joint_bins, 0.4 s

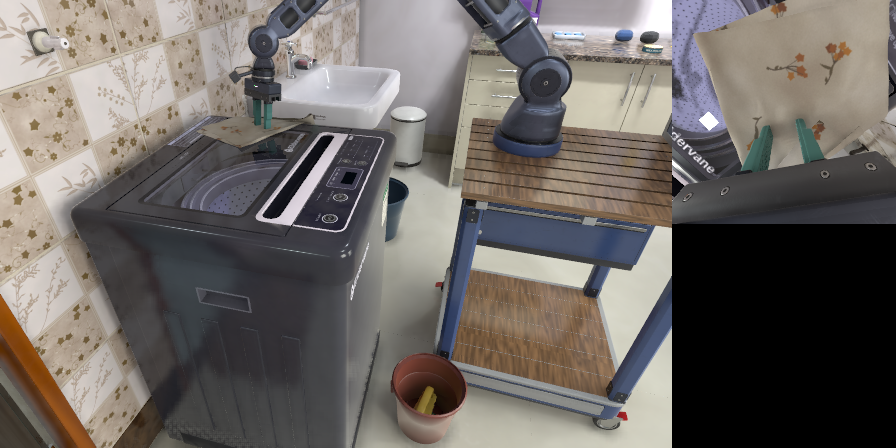R joints -2 42 25 90 -15 46 -36, 904 206 935, 6 14 -99, 91 -41 0, 33. Camera 322 1285 1391, 26 -78 -56, -95 -31 -1

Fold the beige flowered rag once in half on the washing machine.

130 127 128 130 126 127 130 77
